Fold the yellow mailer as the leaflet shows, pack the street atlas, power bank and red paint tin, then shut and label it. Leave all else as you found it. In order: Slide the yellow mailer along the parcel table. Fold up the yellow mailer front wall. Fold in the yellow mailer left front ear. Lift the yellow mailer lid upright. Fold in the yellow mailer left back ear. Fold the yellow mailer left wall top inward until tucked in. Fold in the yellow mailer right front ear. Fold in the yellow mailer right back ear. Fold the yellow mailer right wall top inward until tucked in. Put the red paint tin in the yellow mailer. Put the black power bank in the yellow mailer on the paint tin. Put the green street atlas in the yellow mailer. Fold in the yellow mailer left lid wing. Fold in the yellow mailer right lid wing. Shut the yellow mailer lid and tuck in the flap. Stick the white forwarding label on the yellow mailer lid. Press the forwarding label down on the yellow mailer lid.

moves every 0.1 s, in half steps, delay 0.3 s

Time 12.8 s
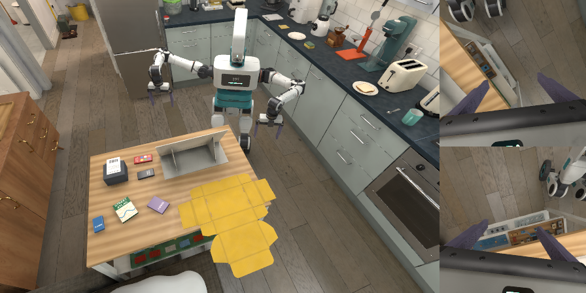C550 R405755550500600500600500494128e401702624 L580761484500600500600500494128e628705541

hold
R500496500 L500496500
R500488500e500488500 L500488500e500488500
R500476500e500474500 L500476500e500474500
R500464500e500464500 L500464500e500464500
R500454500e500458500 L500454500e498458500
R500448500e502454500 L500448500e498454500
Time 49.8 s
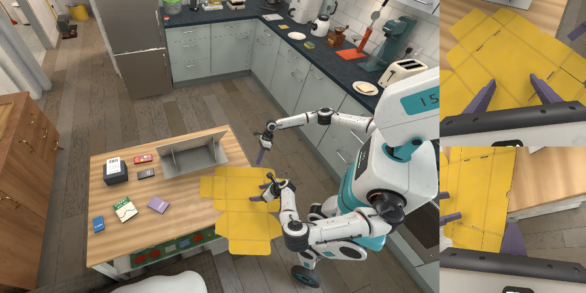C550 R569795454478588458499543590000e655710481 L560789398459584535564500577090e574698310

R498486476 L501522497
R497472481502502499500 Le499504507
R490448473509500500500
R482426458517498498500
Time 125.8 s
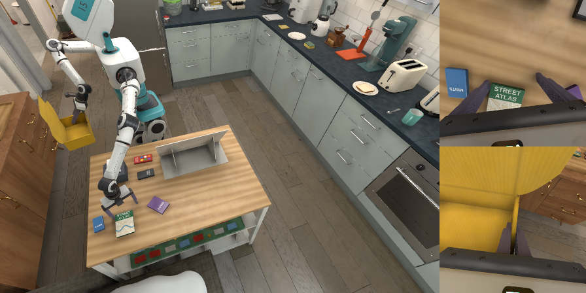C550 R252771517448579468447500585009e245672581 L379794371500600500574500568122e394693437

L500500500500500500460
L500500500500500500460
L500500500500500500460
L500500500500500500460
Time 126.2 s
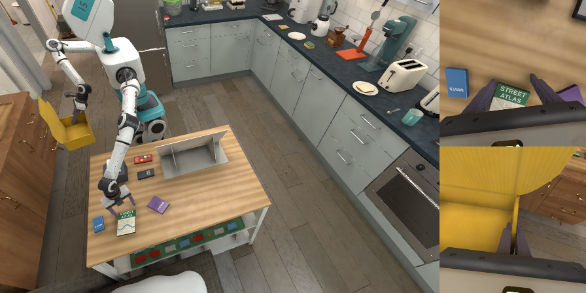C550 R252771517448579468447500585009e245672581 L379794371500600500574500568082e394693437

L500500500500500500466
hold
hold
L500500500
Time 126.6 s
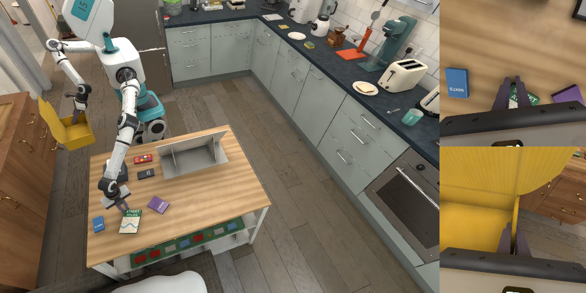C550 R252771517448579468447500585009e245672581 L379794371500600500574500568004e394693437

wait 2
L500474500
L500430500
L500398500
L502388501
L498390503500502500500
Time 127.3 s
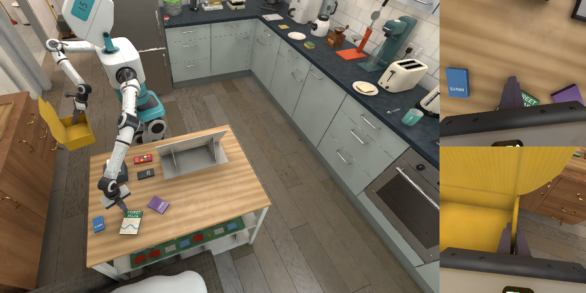C550 R252771517448579468447500585009e245672581 L379792371500600500574500568000e395692437

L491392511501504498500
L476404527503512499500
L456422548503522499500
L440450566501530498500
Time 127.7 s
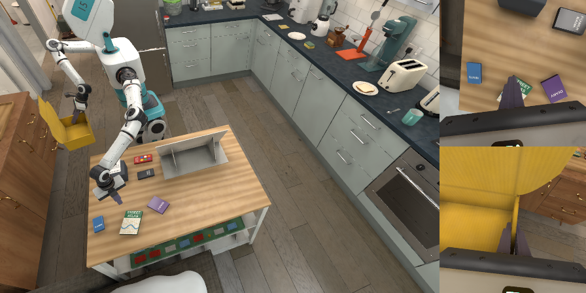C550 R252771517448579468447500585009e245672581 L378766372500600499574501567000e408684441

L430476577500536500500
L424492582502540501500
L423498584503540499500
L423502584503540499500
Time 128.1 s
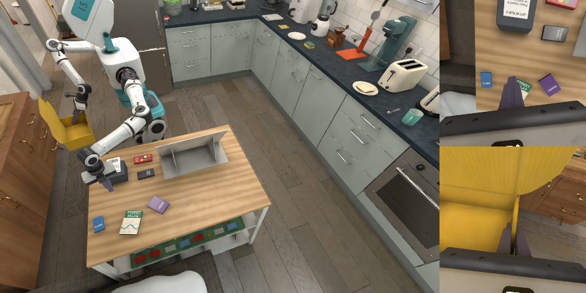C550 R252771517448579468447500585009e245672581 L370752381500600499583500555000e413685443

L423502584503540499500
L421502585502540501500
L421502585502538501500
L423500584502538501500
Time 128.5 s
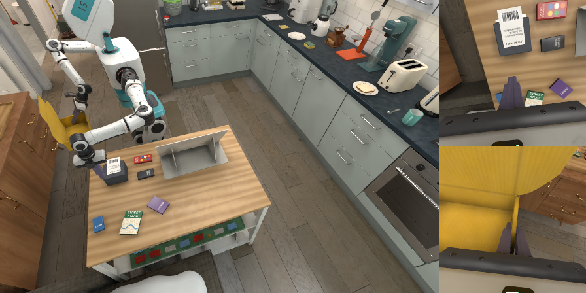C550 R252771517448579468447500585009e245672581 L354751399500600499596500529000e414685444

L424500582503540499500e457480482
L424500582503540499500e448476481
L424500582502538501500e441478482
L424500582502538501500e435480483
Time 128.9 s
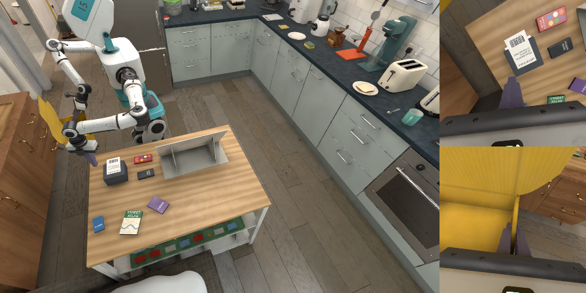C550 R252770517448579468447500585009e245672581 L337751417500600499600500500000e408683441

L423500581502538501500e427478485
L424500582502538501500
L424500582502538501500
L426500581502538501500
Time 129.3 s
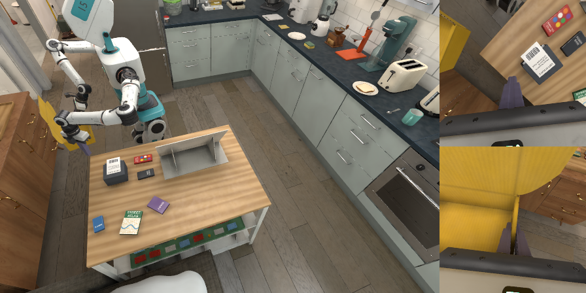C550 R252771517448579468447500585009e245672581 L321751435501600499595499470000e395678437

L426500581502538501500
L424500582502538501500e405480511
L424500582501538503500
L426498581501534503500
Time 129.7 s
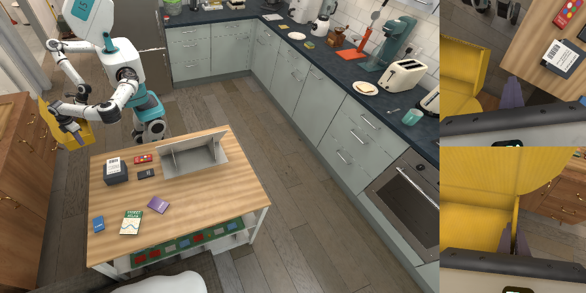C550 R252770517448579468447500585009e245672581 L304751453501600500583499444000e376674435

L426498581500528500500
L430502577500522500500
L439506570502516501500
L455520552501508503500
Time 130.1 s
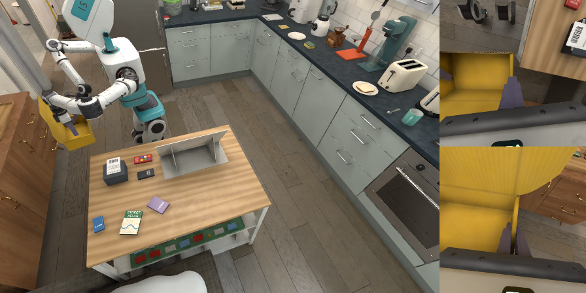C550 R252770517448579468447500585009e245672581 L288751472500600500564500423000e354671439

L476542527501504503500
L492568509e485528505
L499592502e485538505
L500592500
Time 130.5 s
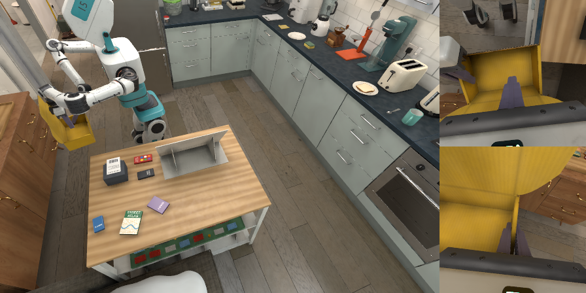C550 R252770517448579468447500585009e245672581 L275753487501600500554499416000e337672447

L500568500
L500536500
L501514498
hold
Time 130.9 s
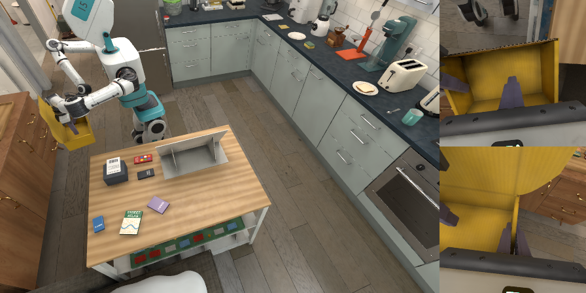C550 R252771517448579468447500585009e245672581 L274771488501600500553500415000e333680448

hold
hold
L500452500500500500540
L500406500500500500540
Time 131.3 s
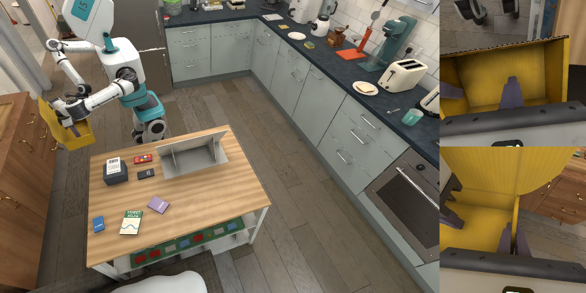C550 R252770517448579468447500585009e245672581 L274776488500600500553500415000e333683449

L503396499500500500540
L508412498499500497540
L520446491500502496540
L537478483503504495540
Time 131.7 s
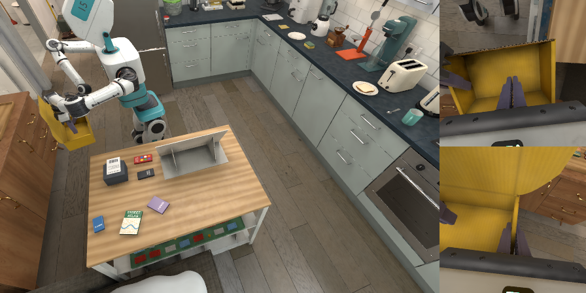C550 R252770517448579468447500585009e245672581 L274763488499600500553500415014e334678448

L566500466504506490539e553496472
L592508456506508487500e571500467
L603512453506508487500
L603512453506508487500
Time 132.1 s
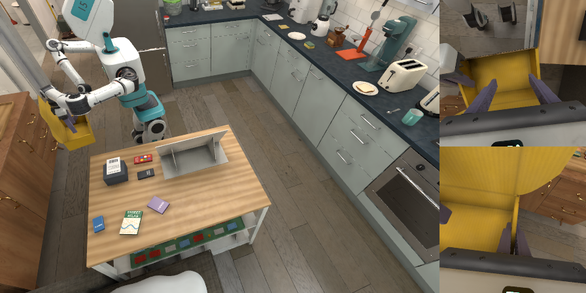C550 R252771517448579467447500585009e245672581 L280753485502600501551500414094e340673445

L603512456507508485500
L605512460505508484500
L608512464504510486500
L610510468504508486500e589506494
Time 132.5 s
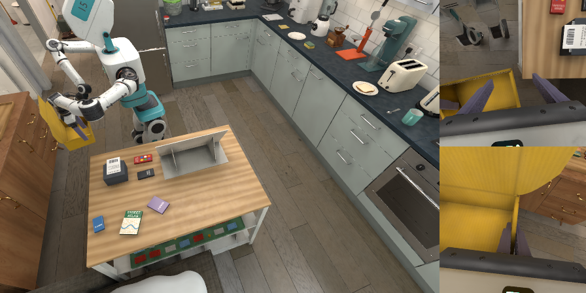C550 R252770517448579467447500585009e245672581 L302755475511599505546500411103e357674438

L610508472504508486500
L609508477505508489500
L612510480505506489500
L612510483503506488500
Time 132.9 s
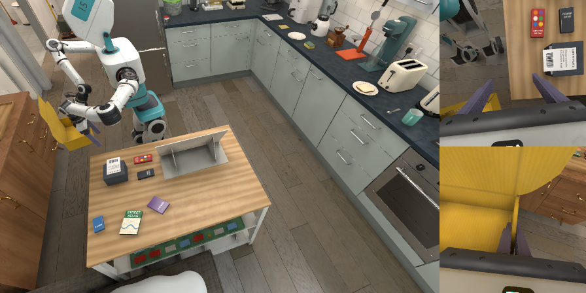C550 R252771517448579468447500585009e245672581 L326757467521597508540499408103e378677435

L611508485503508488500
L613508486503508488500
L615510487503506488500
L612512488505506489500
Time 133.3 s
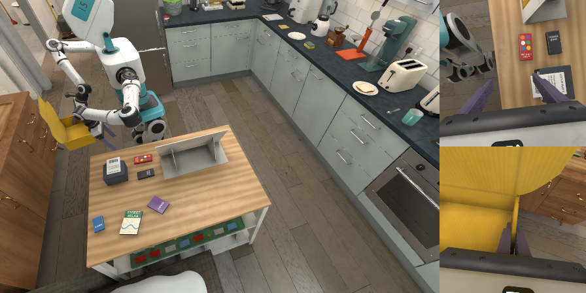C550 R252771517448579467447500585009e245672581 L353760462530595510534499406103e405683440

L602520488505506489500
L587534489502506489500
L555550492500504493500
L522558495
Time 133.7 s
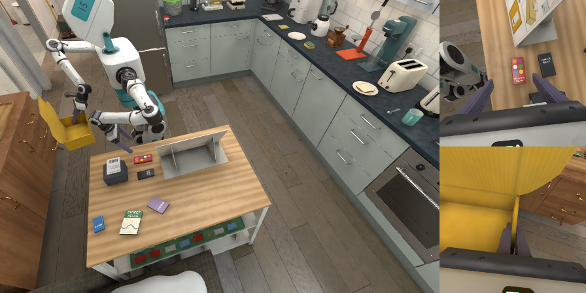C550 R252770517448579467447500585009e245672581 L374762460536592512530501405103e422688449

L504538498
L498512499
L500500500500500500500
L500500500
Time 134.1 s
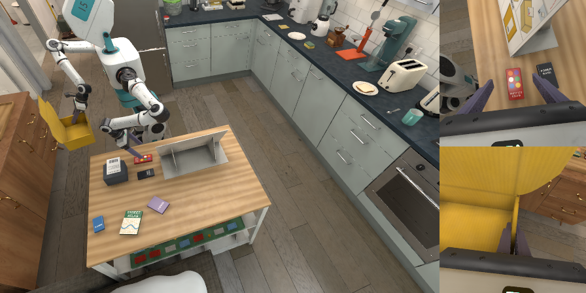C550 R252771517448579468447500585009e245672581 L384773459541591512528500404103e429689454

L498506499500500500485
L497534498
L495564497
L497572498500502500500
L496566500
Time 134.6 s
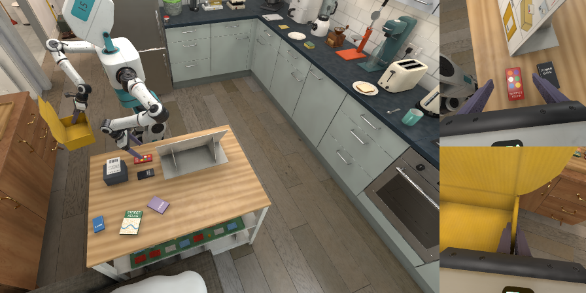C550 R252770517448579468447500585009e245672581 L384774459541591512528500404103e428689453

L497552501
L498538499
L498520499
hold
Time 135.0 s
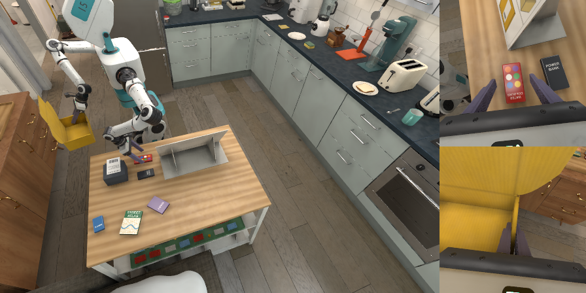C550 R252771517448579468447500585009e245672581 L383788458541590512527500404088e420688447

hold
hold
L500500500500500500460
L500500500500500500460
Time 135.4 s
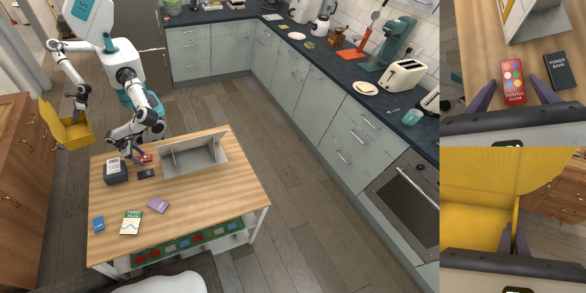C550 R252771517448579468447500585009e245672581 L383793458541590512527500404088e416688445

L500500500500500500460
L500500500500500500460
L500500500500500500460
L500500500500500500490
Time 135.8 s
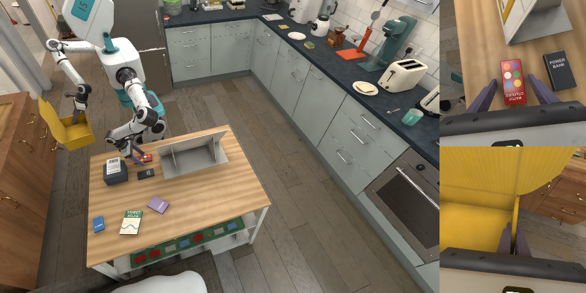C550 R252771517448579468447500585009e245672581 L383793458541591511527500404072e417688445

L500500500500500500490
L500500500500500500490
L500492500
L500452500e528492515
L500410500e547488530
L502392501e550490534
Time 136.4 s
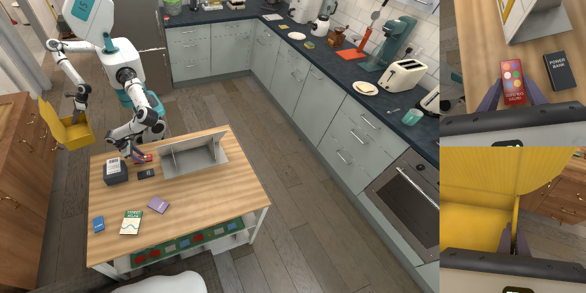C550 R252771517448579468447500585009e245672581 L383793458541591511527500404055e417688445

L502396501
L502436501
L502478501
hold
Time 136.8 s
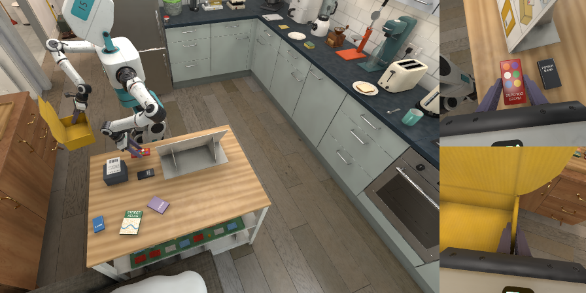C550 R252771517448579467447500585009e245672580 L383774458540591511527500404055e425686451

hold
L492454502500494500500
L478412505500488500500
L452412512500474500500
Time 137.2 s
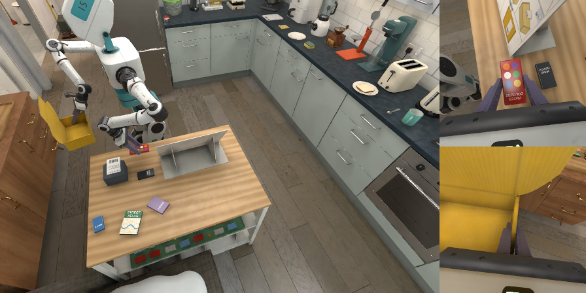C550 R252771517448579468447500585009e245672580 L383769458541591511527500404055e428686453

L426434520501458498500
L409462521501450498500
L402484521500446500500
L400496524502446501500
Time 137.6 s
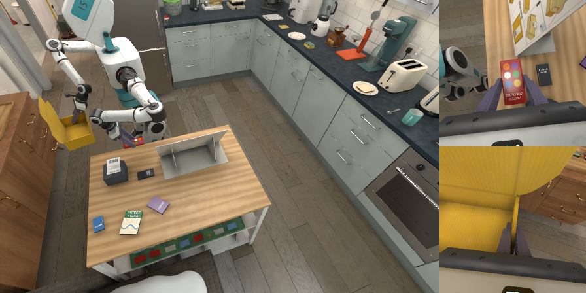C550 R252770517448579468447500585009e245672580 L376753460538591517541500409055e426686452

L400500524502446501500
L399500522499444502500
L397500520499444502500
L397500520501444503500
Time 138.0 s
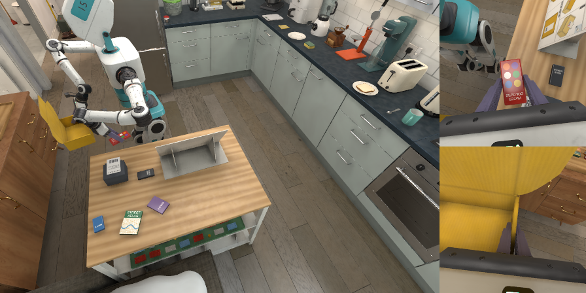C550 R252770517448579468447500585009e245672580 L355750465530590531573500432055e411685442

L397500520501444503500
L396500519499444502500e453492489
L396500519499446502500e447490490
L395500517501446503500e453494492
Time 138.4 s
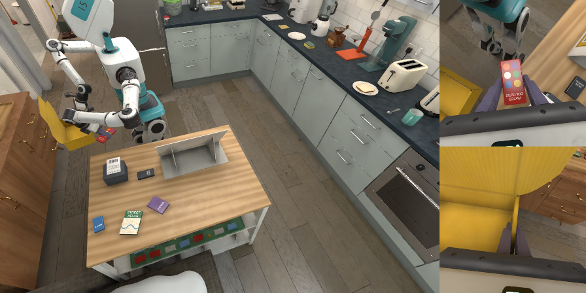C550 R252771517448579468447500585009e245672580 L333750470515590540595499467055e399684437

L396500515501444503500e457496494
L395500517499444502500e451492495
L395500521499446502500
L398500535499452502500
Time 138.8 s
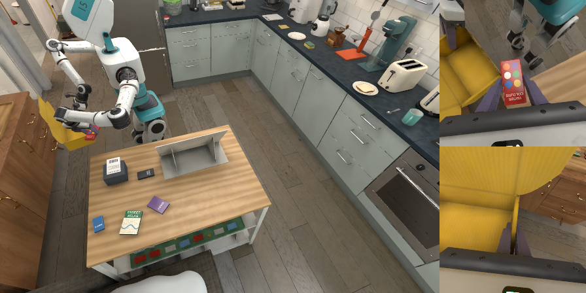C550 R252771517448579468447500585009e245672581 L310750474498590543600499508055e387683435

L405500549501460503500
L422502557500474504500
L439510556499486502500
L464532539499492502500
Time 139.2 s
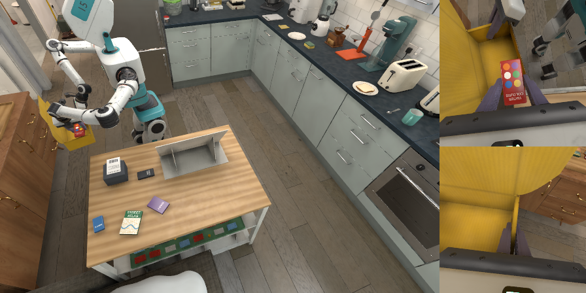C550 R252771517448579468447500585009e245672581 L288750481483591538590499544055e374681435

L484556518e482516503
L495580504e488526500
L498596499
L500580500
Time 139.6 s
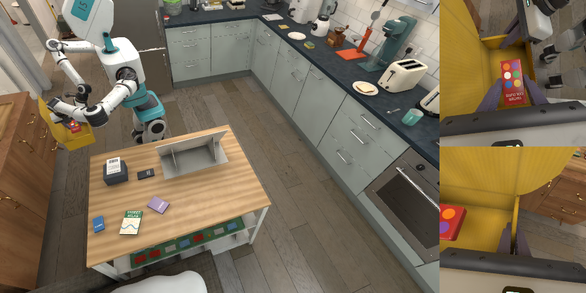C550 R252771517448579468447500585009e245672581 L277755491478591535585500553055e360682436

L502552501
L501522498
L501506498500500500500
hold
